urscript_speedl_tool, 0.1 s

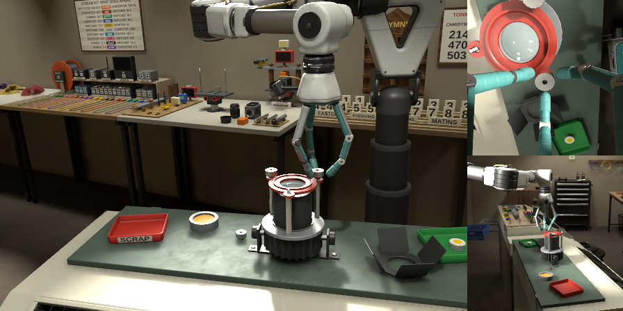R 158 325 845, 0 100 0, 78 0 62, 32, tips 0 -22 199, 19 12 199, -20 11 199. Base. Camera 1364, -2 32 95, 100 5 0

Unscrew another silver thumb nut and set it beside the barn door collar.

speedl(in_tool([0.000, 0.000, 0.000, 0.01, -0.01, 2.09]), a=5)
rq_move(207)
set_thumb([0.000, 0.000, 0.000])
set_index([0.000, 0.000, 0.000])
set_middle([0.000, 0.000, 0.000])
set_base([0.000, 0.000, 0.00])
